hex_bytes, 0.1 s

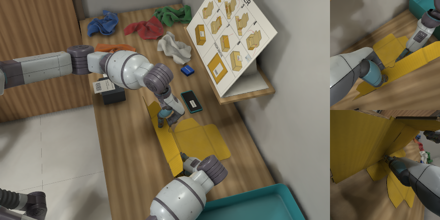R 136 1234 630, 28 96 6, -61 13 78, 35, tips 69 129 92, 38 178 119, 7 190 125. L -9 1064 781, -40 90 -15, -85 -43 -30, 0, tips 19 -49 151, 26 -66 154, 5 -67 154. Base. Camera 1239, 0 78 63, 100 0 0

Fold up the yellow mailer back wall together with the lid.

800800800800800800D5C800800800800800800800800800808814819820804806FFF800800800800800800800800800800800800
